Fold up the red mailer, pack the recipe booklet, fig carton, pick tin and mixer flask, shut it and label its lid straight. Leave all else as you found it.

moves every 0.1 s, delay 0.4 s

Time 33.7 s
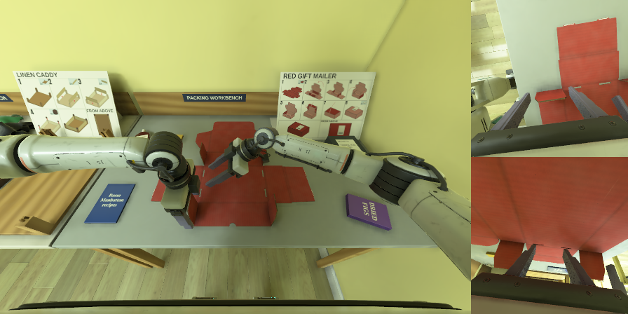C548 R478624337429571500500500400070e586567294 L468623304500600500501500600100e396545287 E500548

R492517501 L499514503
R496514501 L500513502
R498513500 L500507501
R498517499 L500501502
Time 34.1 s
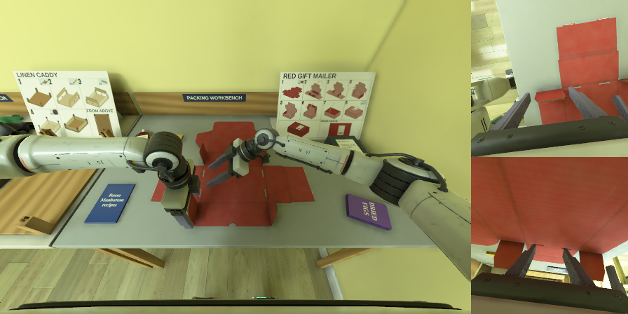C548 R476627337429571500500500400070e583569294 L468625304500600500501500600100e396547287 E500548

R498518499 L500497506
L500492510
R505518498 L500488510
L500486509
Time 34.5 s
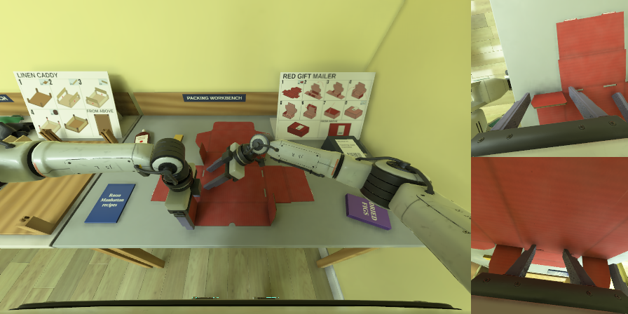C548 R474630339429570501499500400070e581571294 L468629305500600500501500600100e396548287 E500548

L500486510
L500486511
L500486513
L500486515
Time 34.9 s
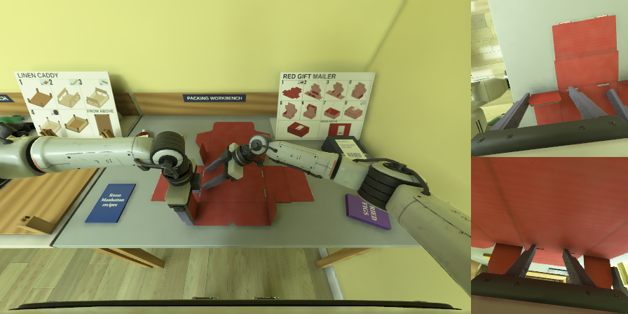C548 R473630339427569501499501400070e581571294 L468625308500600500501500600101e396546288 E500548

L499487518
L499487521501499499500
L500488524
L500489526
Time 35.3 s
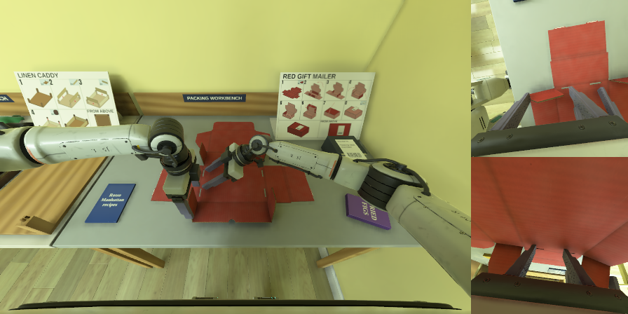C548 R473630339427569501499501400070e581571294 L468619312500600499501501600101e397543289 E500548

L500492529
L499495530
L499499530
L500503530
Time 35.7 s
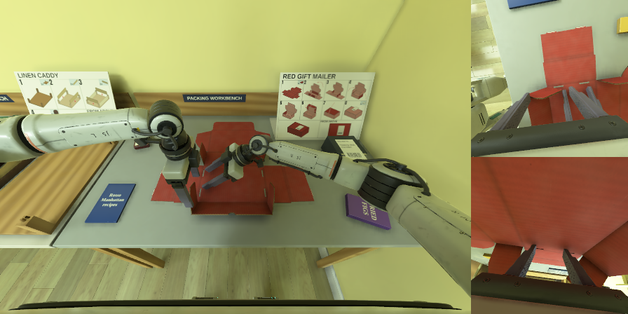C548 R473630339427569501499501400070e581571294 L468613319501600499500501600101e399541290 E500548

L500507529
L499510526
L499510516
L500508507
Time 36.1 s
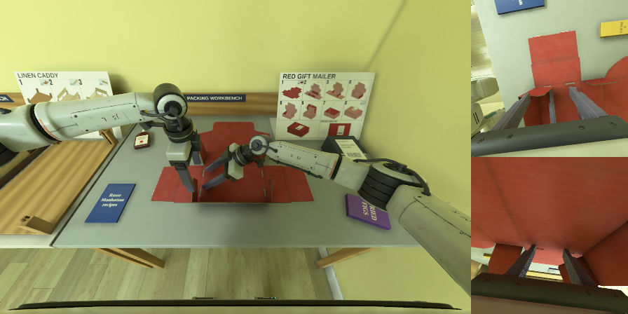C548 R473630339427569501499501400070e581571294 L468611331501600499500501600101e404540293 E500548

hold
hold
hold
R510497498
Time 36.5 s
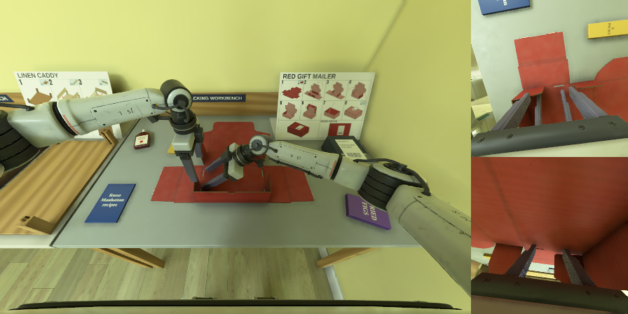C548 R473630339427569501499501400070e581571294 L468613339501600499500501600100e407542295 E500548

R516476498
R518456501
R522453499
R523460492499499496500
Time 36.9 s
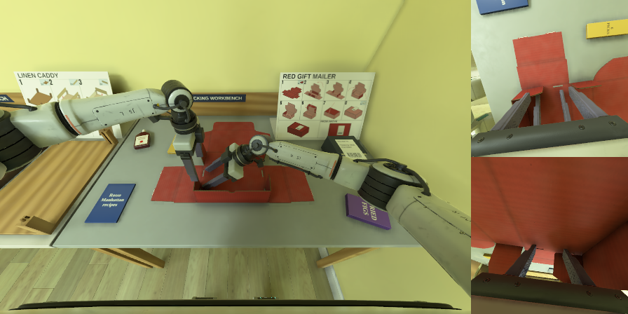C548 R475629338429570500499500400070e583570293 L468614339501600499500501600100e408542295 E500548

R522469481498499492500
R518482468498499488500
R514496459497499485500
R505510463497500487500e497484505
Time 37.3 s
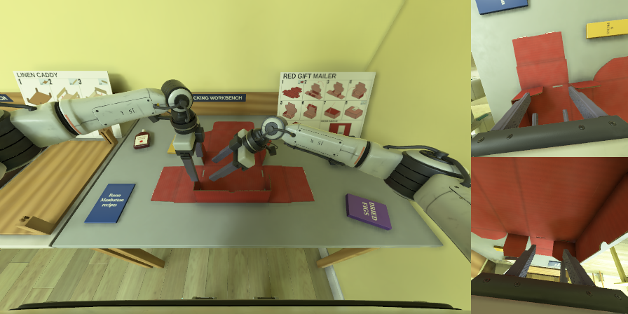C548 R484611336431572500499500400070e593559294 L468614339501600499500501600100e407542295 E500548

R496522475498500490500
R488530489
R484534500
R484532507
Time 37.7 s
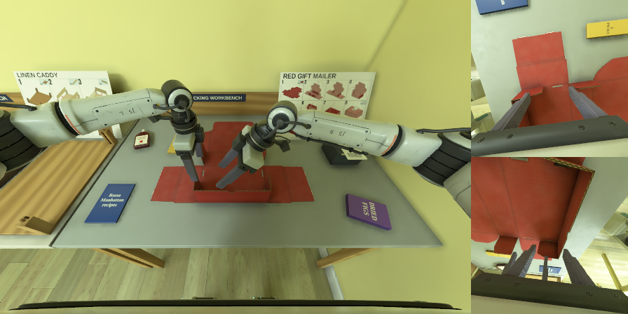C548 R490608321446584498499497400070e596550295 L468614339501600499500501600100e408542295 E500548

R486528510
R489525510
R491523509 L500502500
R494521506 L500493505
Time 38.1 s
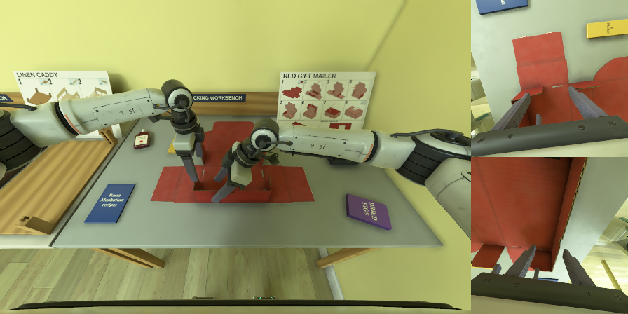C548 R484621319450587497500496400070e588555297 L468614339501600499500501600100e408542295 E500548

R496518503 L500484514
R499518499 L500486532
L500496548
L499502552
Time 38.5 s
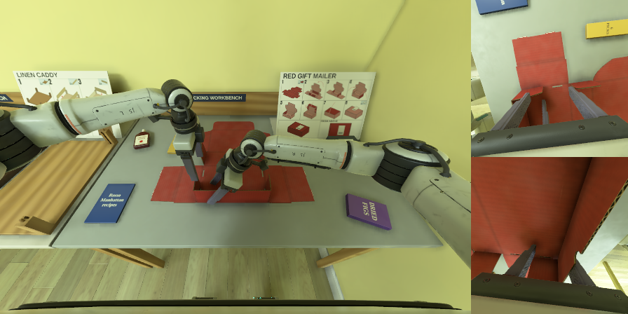C548 R480630323449586497500496400070e582560297 L468613340501600499500501600100e408541295 E500548

R501516498496499498500 L500502549
L500501535
L499501517
hold
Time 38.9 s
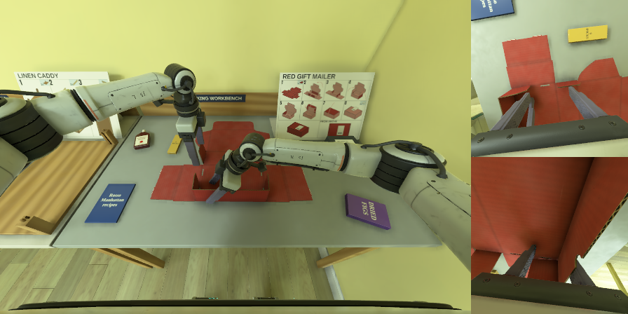C548 R479630324449586500499500400070e582560298 L468609358501600499500501600100e420540300 E500548

hold
hold
hold
hold
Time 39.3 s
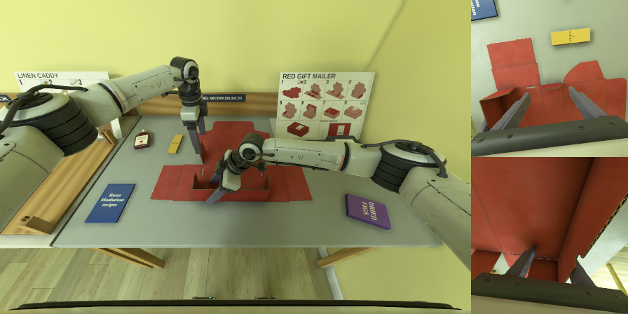C548 R479630324449586500499500400070e582560298 L468609367501600500500500600100e429540302 E500548

L499503503
hold
hold
L500502502
hold
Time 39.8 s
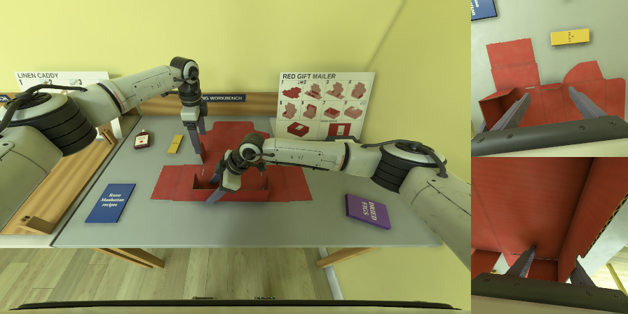C548 R479630324449586500499500400070e582560298 L468609367501600500500500600100e429540302 E500548

L499503502
L499514503
L498528504
L498536504499501501500
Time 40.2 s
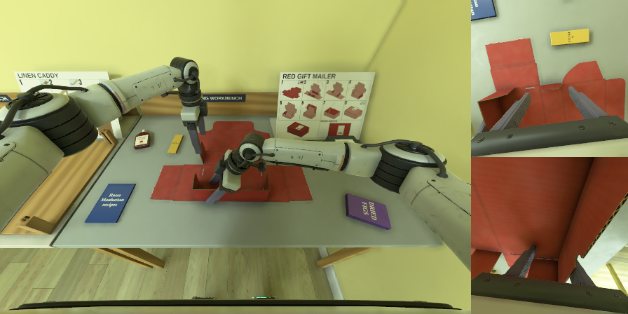C548 R479630324449586500499500400070e582560298 L468609367501600500500500600100e429540303 E500548

L498536504
L499532502
L498526500
L499513496
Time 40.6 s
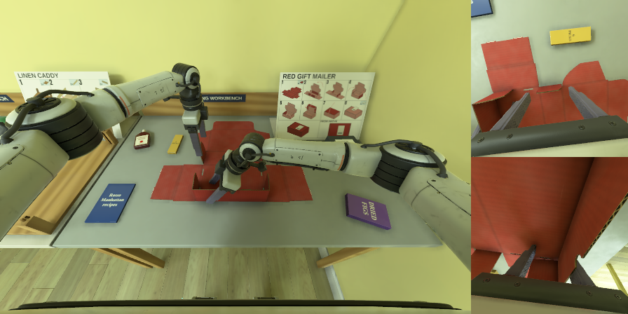C548 R479630324449586500499500400070e582560298 L467617368500600500500500600100e432544303 E500548

L500499492
L499489492
L499486493
L500486493
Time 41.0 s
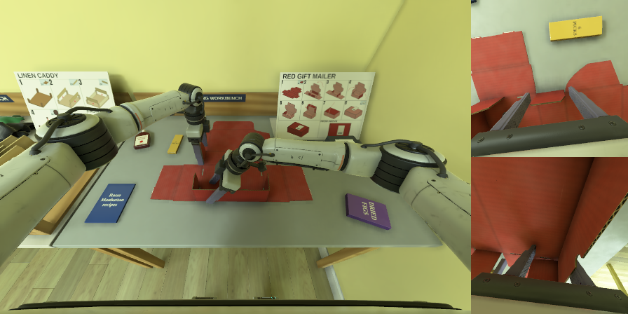C548 R479630324449586500499500400070e582560298 L467629367500600499501501600100e433549302 E500548

L500487491
L499489488
L499490485
L499490482
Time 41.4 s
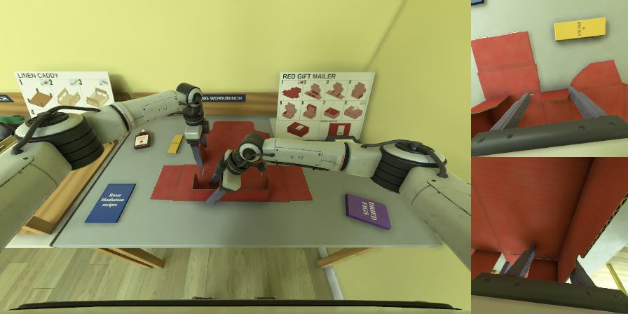C548 R479630324449586500499500400070e582560298 L467623364500600501501499600101e426546301 E500548

L500491478497500500492e485491496
L500492474496500500500
L499493471495500500483
L499498469494500500500
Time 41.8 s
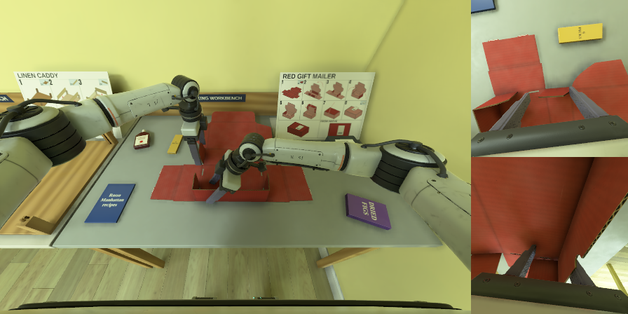C548 R479630324449586500499500400070e582560298 L467616360500600502501498600102e419543300 E500548

L499503468494500500483
L499509468494500500500
L498513471494500500500
L498512481
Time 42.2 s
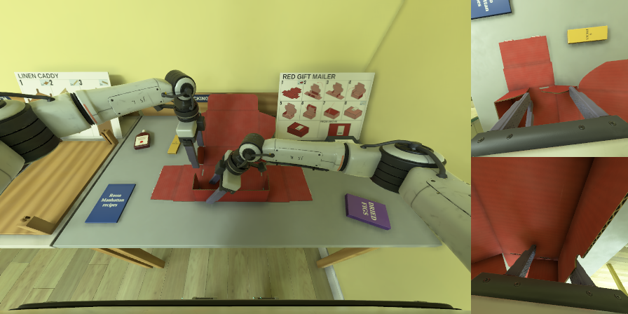C548 R479631324449586500499500400070e582560298 L467611350500600502500498600094e411539297 E500548

L499508492496500500500
hold
hold
L499510501501500500500
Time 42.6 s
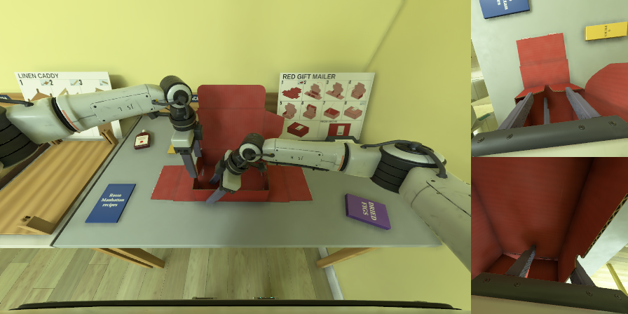C548 R479631324449586500499500400070e582560298 L467612337500600497500503600085e406541295 E500548

L499513501503500500500
L499513501501500500500
R501514497 L499511501499500500486
R503505495 L501511501
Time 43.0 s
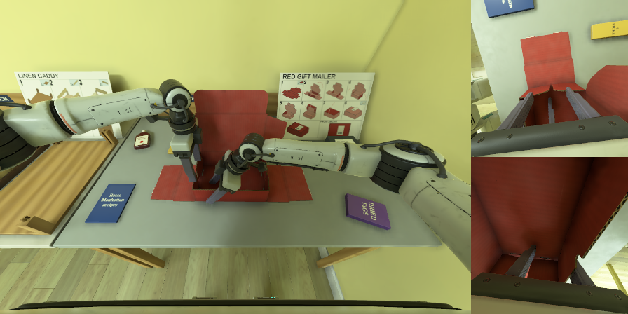C548 R479631324449586500499500400070e582560298 L467613336500600497500503600084e406541294 E500548

R508493493 L502511501
R521477493 L503511501
R531461497 L503509501
R531455498 L503509501
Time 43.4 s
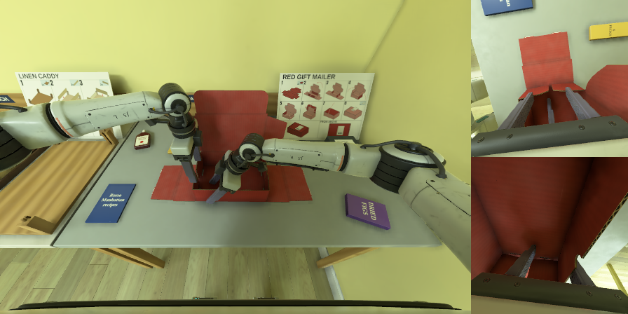C548 R479631324449586500499500400071e582560298 L467613336500600501500499600084e405541294 E500548

R527455500499499499460
R528466504502493497460
R532480507505487496460
R532492509506485495500
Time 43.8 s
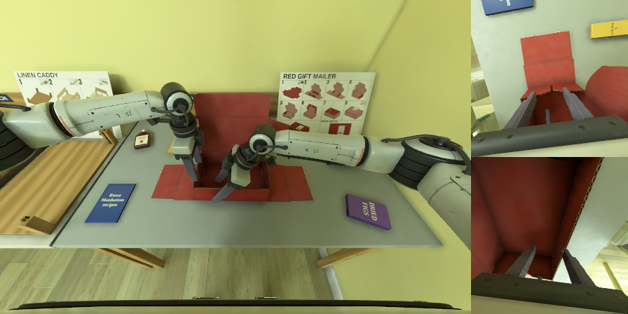C548 R489619321450587498499497400070e594553296 L468614336499600499500501600070e406541294 E500548

R531497511507485494460
R530500511507484493460
R530500512507484494500
R531500512507484494500
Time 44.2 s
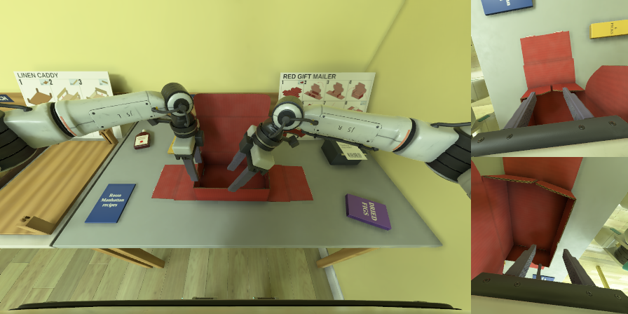C548 R502606323454589496512502401052e601546293 L468614336499600499500501600070e406541294 E500548

R531500511508484494500
R530500512508484493500e507492496
R530500512507484493500e507491496
R530500512507484494500e508492495
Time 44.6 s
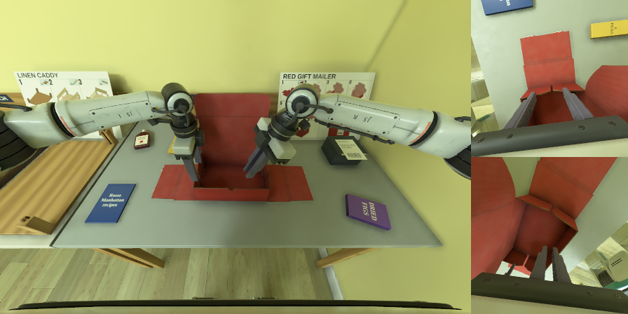C548 R516605328464593497536511407000e605544291 L468614336499600499500501600070e406541294 E500548

R531500512507483494500
R531501512507483494500
R531503511506484494500
R531506511506483494500
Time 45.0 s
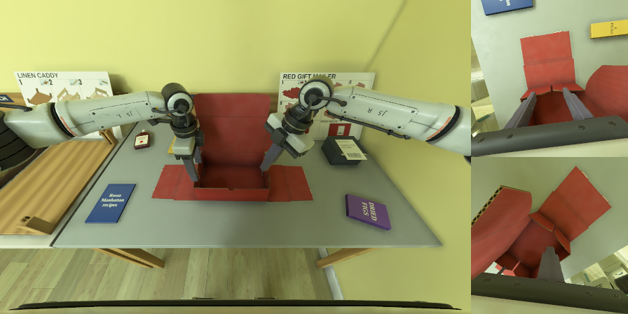C548 R529604333473596500559516421000e609540289 L468613336499600499500501600070e407541294 E500548

R531508511505483494500
R531512511503483494500
R531515510502482494500
R532519509501482494500
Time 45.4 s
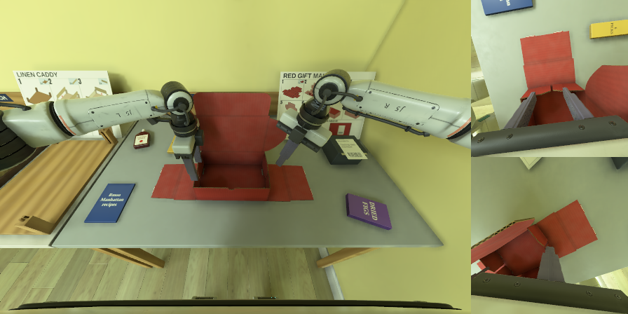C548 R543604338481598504579518441000e613539285 L468613336499600499500501600070e406541294 E500548

R532521508500482495500
R531523508499482495500
R531524508499482494500
R531524508499482494500
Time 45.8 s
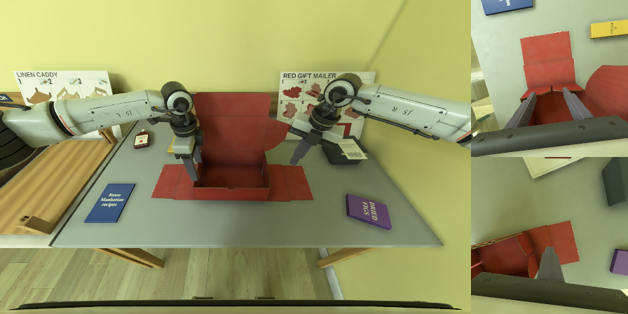C548 R557610342489599505593512465000e616540283 L468613336499600499500501600070e406541294 E500548

R529522508499483495500
R518514505499489497500
hold
hold
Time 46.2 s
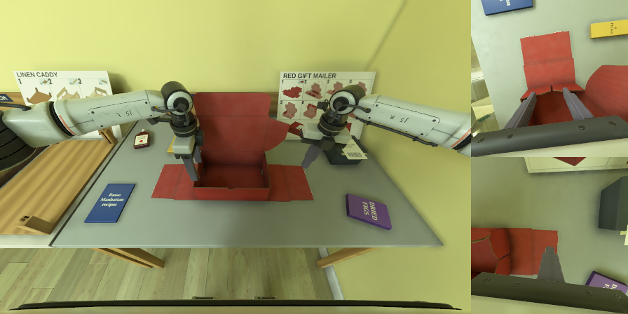C548 R571620345496600502600504492000e616543283 L468613336499600499500501600070e406541294 E500548

hold
hold
R500501501
R500502502
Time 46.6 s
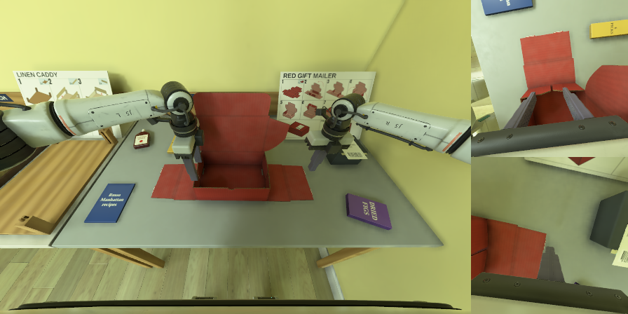C548 R578624347499600500600501505000e615544283 L468613336499600499500501600070e406541294 E500548

hold
hold
hold
R501509500500501500500
R502518500
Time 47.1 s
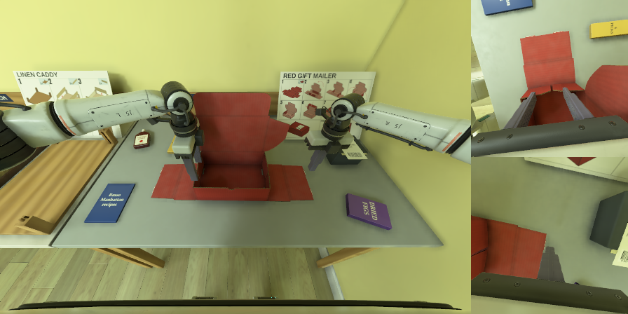C548 R577624347500600500600500505000e615545283 L468613336499600499500501600070e406541294 E500548

R502519500
R501515500500500499500
R495509501
R490504501
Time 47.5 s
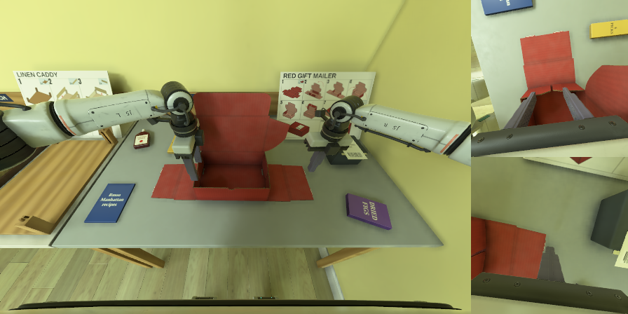C548 R578628347500600500600500504000e615546283 L468613336499600499500501600070e406541294 E500548

R492501501
R494501500501500501500
R495498501507500502500
R495496501515499502500e520493482
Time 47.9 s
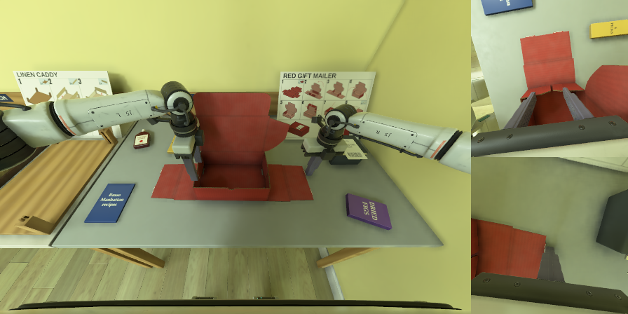C548 R577632347501600501600499504000e614548284 L468613336499600499500501600070e406541294 E500548

R494493500518499502500e523493477
R494492500518500502500
R493493500518503502500
R493492500517506501500
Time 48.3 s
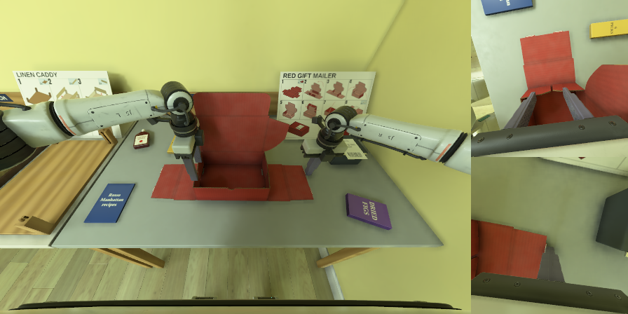C548 R576631347501599512600498503000e618547280 L468613336499600499500501600070e406541294 E500548

R491488500515507501500
R488481500514506501500
R482471500508501502500
R477463501502496502500
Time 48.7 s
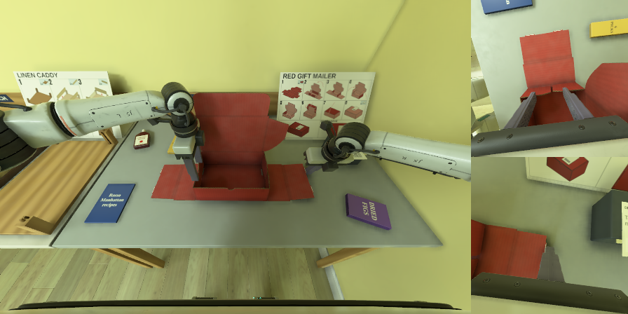C548 R576628347503592538600498497000e626546271 L468613336500600499500501600070e406541294 E500548

R472460502500494501500
R468462501500495501500
R464465501500497501500
R460469502
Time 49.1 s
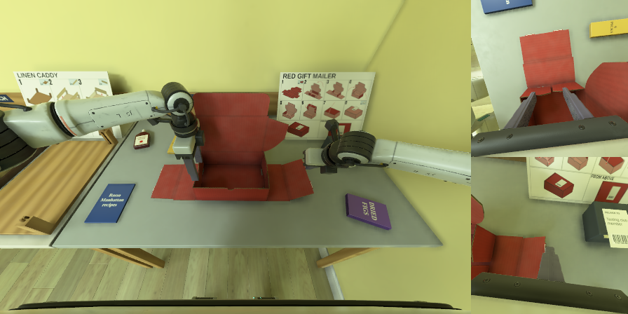C548 R570616347504586550600499493000e627544269 L468614336500600500500500600070e406541294 E500548

R457475502
R456481502500500500533e472489529
R460488501500500502500
R466495502501500504540
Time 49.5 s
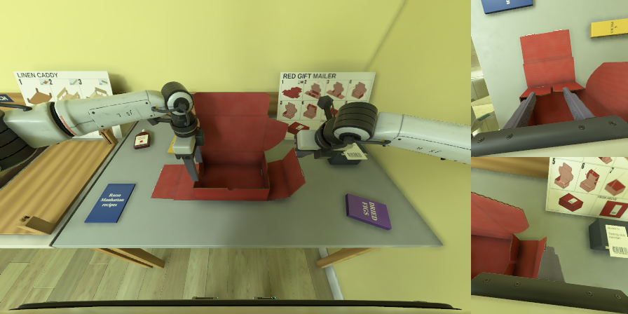C548 R555600347501587550600500498000e621540278 L468613336500600500500500600071e406541294 E500548

R475504502503500510540
R483512502504500516540
R488520501505500518540
R489526502505500517540
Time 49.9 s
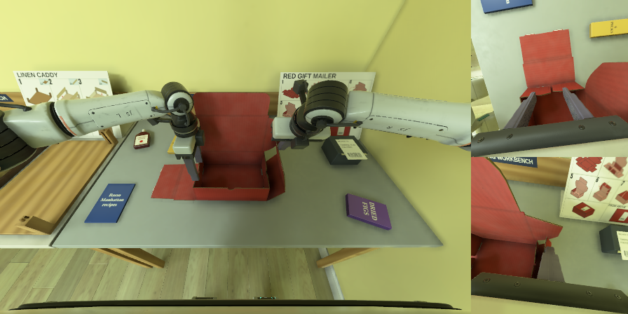C548 R538594347499586551600502498000e610537288 L468613336500600500500500600070e406541294 E500548

R486529501505501512525
R484529501506502507500
R484529501508503503495
R488528501509503500488
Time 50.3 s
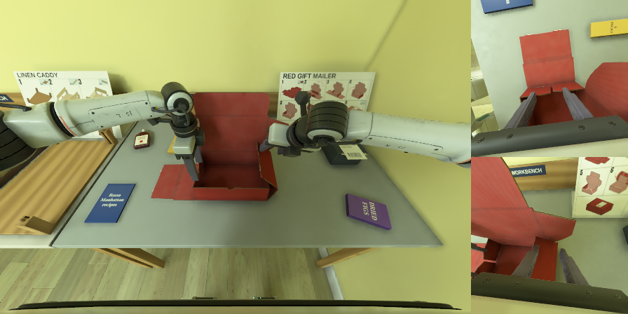C548 R531601347478579557596527499075e616546282 L468613336500600500500500600070e406541294 E500548

R494526500507502493500
R500526500505501487469
R504522502504501483500
R503521500503500483486
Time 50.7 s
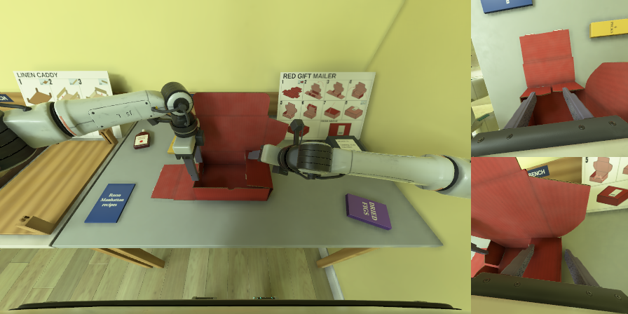C548 R525613348476570567594534499080e613557282 L468613336500600500500500600070e406541294 E500548

R507523501502500485500e479494516
R508522502501500488490e481480519
R509513503501500492500e488484512
R506506502500500497470e498494503
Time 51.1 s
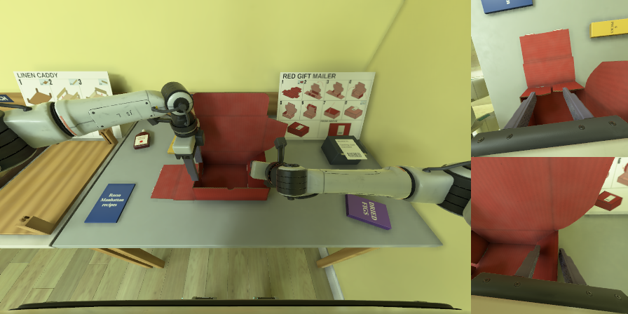C548 R526622348493568573599512498040e604562287 L468613336500600499500501600070e406541294 E500548

R509504501e504497499
R511503501
R509504501
hold
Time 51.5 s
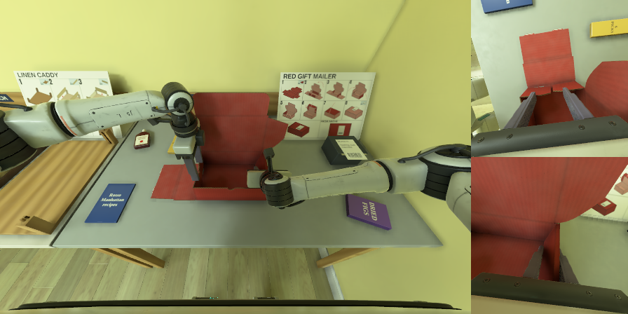C548 R528627348499566575600501500026e599557292 L469614336500600500500500600070e407541295 E500548

hold
R503504501
hold
hold
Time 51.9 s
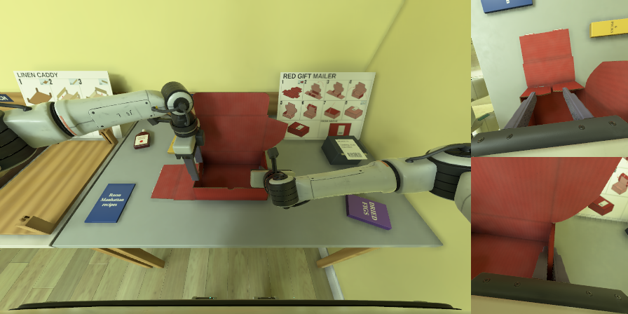C548 R530626348500566575600501500009e600556292 L469613336500600500500500600070e406541294 E500548

R502507501499501500508e493490506
R502510501500501500500e488481511
R503512501501501500500e487484510
R503514501e487490508
R502511502501501499500e486490508
R503512502502501499500e486494507
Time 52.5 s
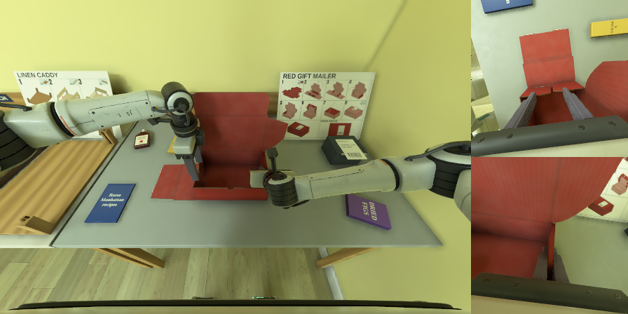C548 R530627348500566575600501500009e598551294 L468614336500600500500500600070e406541295 E500548

R503511503e491500504
R503511503503501499510e492504503
R503512502505501497505e484503506
R504513503507501495500e476499509
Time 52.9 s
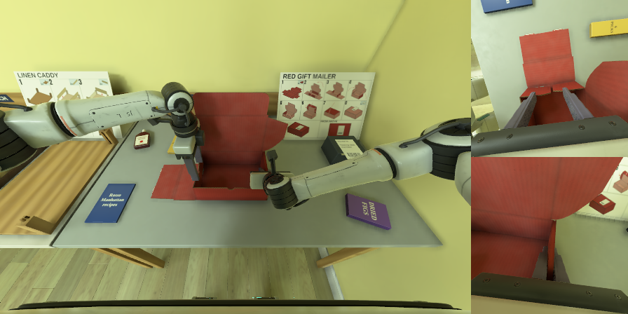C548 R530629348500566575600500500010e593544298 L469614336500600500500500600069e407541295 E500548

R505514503508501494500e478507507
R505516502508501494500e481516505
R505516502508502495500e484520504
hold
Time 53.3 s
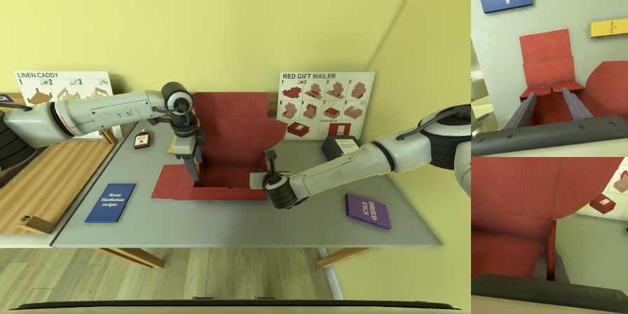C548 R530629348501566575600499500010e589539300 L468613336500600500500500600069e406541295 E500548

hold
R505514502 L500509500
R503506503505503501500 L503509500
R502498503503503505485 L507509500
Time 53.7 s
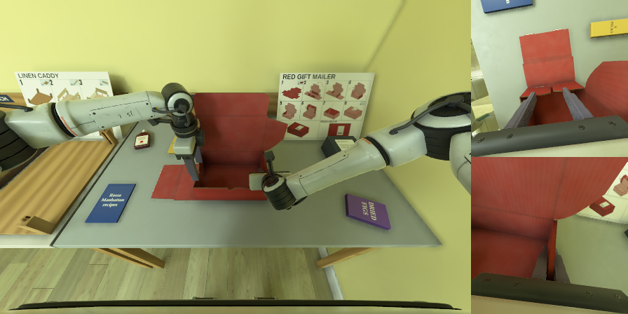C548 R530629349502565576600496501013e587538301 L468613336500600500500500600069e406541295 E500548

R502494504505502503500 L509508500
L508506500500501500460
L503496499500502500460
L496486499500505500460
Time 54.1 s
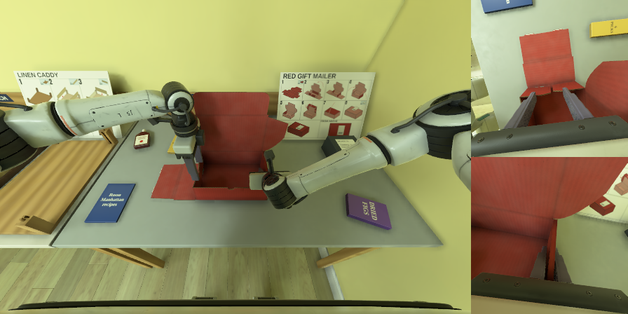C548 R530629348501568574600499500010e589537299 L469613336500600499500501600070e408541295 E500548

L486484499500511499500
L477489496500516500460
L473493496500518500460
L474495497500519500500
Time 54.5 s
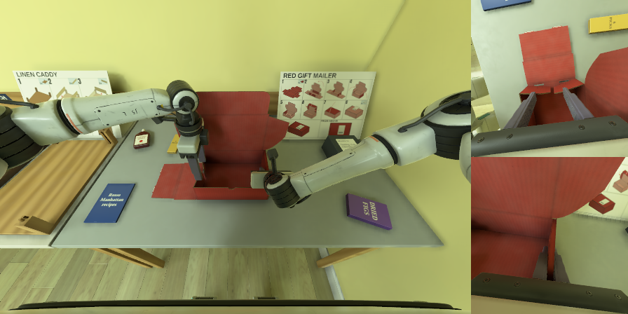C548 R531627348501565576600500499009e589537299 L471611335499600499503501600070e408539295 E500548

L474498499499519500500
L474500502499518500500
L475503505500518500500
L475505506500519500500e489497492
